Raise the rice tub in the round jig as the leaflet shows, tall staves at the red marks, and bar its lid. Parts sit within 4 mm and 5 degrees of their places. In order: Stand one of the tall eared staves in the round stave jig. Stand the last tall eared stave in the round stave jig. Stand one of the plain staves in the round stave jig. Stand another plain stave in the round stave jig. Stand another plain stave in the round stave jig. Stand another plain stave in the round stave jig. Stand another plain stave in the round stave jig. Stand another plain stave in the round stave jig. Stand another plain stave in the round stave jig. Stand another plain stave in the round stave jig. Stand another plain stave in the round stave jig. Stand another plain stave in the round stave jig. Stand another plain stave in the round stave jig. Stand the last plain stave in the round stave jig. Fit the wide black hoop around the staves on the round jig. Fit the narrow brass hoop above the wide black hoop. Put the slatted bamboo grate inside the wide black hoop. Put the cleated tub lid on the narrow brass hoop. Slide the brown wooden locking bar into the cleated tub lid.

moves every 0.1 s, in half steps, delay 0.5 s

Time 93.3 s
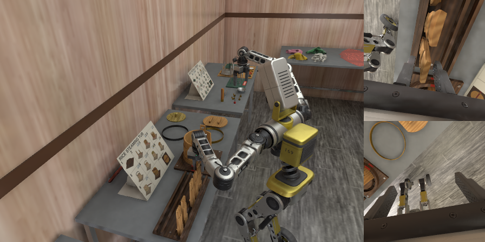C529 R595679698500600500577500563110e654647662 L511742545500600500406500534020e534697478

L500482500
L500448500
L505436511500498500500
L515452531499494498500
L527476559499486498500
L539490587500476500500
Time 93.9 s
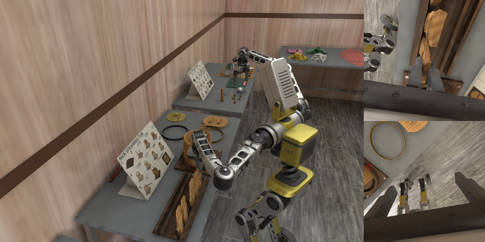C529 R595679698500600500577500564110e654647662 L511740545500600500406500534010e534697478

L548498605500470500500
L555500613500466500500e432472604
L555502613502466499500e441466616
L553500614502466501500
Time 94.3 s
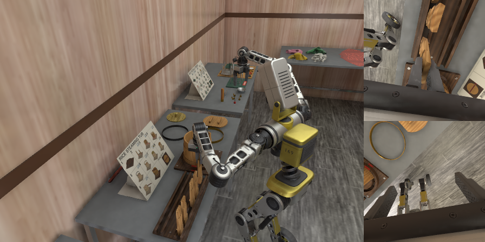C529 R595679697500600500577500564110e654647662 L514730552500600500404500529010e528695484

L553500614502466499500
L553500614502464499500
L550500613502466499500
L549500607500468500500e502478624
